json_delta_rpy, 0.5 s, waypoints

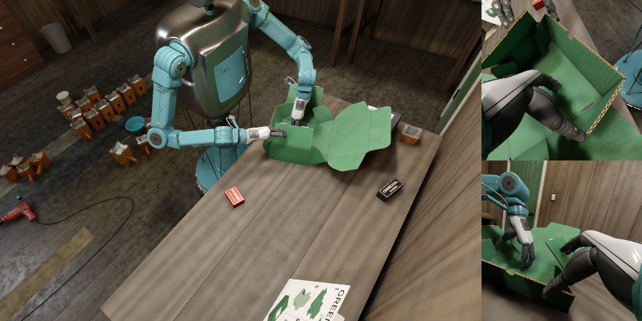R 421 -103 901, 20 67 -72, 84 26 48, 87, tips 13 -4 125, 21 95 127, 4 100 126. L 425 87 838, -16 32 -93, -32 88 35, 96, tips 18 12 123, 21 -106 124, 4 -106 125. Base. Camera 876 -799 1804, -43 45 -79, 79 60 -9

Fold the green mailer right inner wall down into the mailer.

{"right": {"position": {"x": 1.6, "y": 1.2, "z": -2.0}, "rotation": {"roll": -0.6, "pitch": 0.8, "yaw": 0.0}, "grip": 0.88, "thumb": {"thumb_x": 1.7, "thumb_y": 2.4, "thumb_z": 0.3}, "index": {"index_x": -0.5, "index_y": 0.2, "index_z": -0.4}, "middle": {"middle_x": 0.0, "middle_y": -0.3, "middle_z": 0.0}}, "left": {"position": {"x": -3.0, "y": 3.1, "z": -7.3}, "rotation": {"roll": 1.5, "pitch": 1.3, "yaw": -0.5}, "thumb": {"thumb_x": -1.6, "thumb_y": 0.3, "thumb_z": -0.2}, "index": {"index_x": 0.1, "index_y": 0.5, "index_z": 0.0}, "middle": {"middle_x": 1.6, "middle_y": 1.4, "middle_z": 1.3}}, "base": {"forward": 0.0, "left": 0.3, "turn_left": 0.0}}
